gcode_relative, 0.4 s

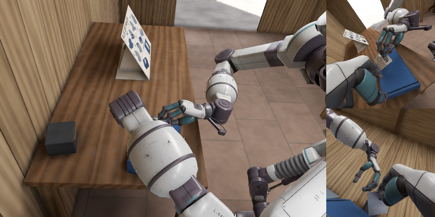R 641 21 953, 84 28 -47, 45 15 88, 0, tips 20 52 151, 28 65 154, 5 64 153. L 718 128 948, 0 14 -99, 1 99 14, 44, tips 22 -26 153, 30 -90 155, 6 -90 154. Base. Camera 633 734 1673, 1 -74 -67, -99 -8 7

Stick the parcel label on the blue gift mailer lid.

T1 G91 G1 X-11.8 Y-3.6 Z-22.4
T2 G91 G1 X-3.0 Y-28.4 Z-8.4 A0.0 B0.0 C0.0 S43.6
